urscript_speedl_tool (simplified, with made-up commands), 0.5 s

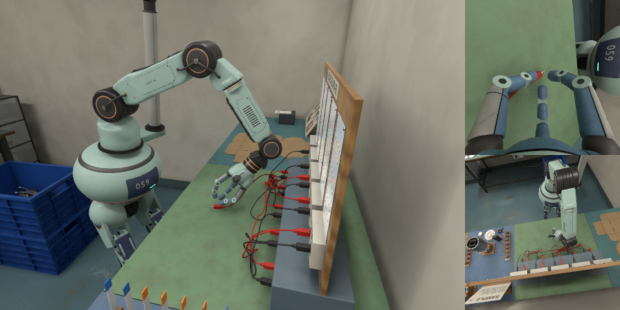R -47 511 789, -67 74 -9, -49 -34 80, 22, tips 0 -19 146, 16 9 146, -17 10 146. Base. Camera 556, 0 40 92, 100 1 0

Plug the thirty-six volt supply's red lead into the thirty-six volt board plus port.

speedl(in_tool([-0.016, -0.009, 0.044, 0.00, 0.00, 0.00]), a=5)
rq_move(230)
set_thumb([0.000, 0.008, 0.000])
set_index([-0.008, -0.003, 0.000])
set_middle([0.008, -0.004, 0.000])
set_base([0.000, 0.000, 0.000])
